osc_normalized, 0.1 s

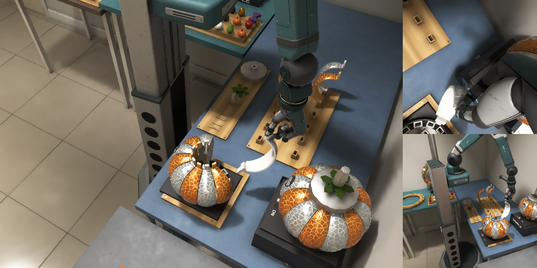R 374 -274 243, -55 -11 -83, 83 6 -55, 0, tips 15 40 124, 17 56 125, 6 45 63. Base. Camera 419 -863 978, -23 56 -79, 92 38 0

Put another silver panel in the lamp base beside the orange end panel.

[0.010, -0.080, -0.058, -0.050, -0.076, -0.118, 1.00, 0.000, 0.000, 0.000, 0.000, 0.000, 0.000, 0.000, 0.000, 0.000, 0.000, 0.000, 0.000]
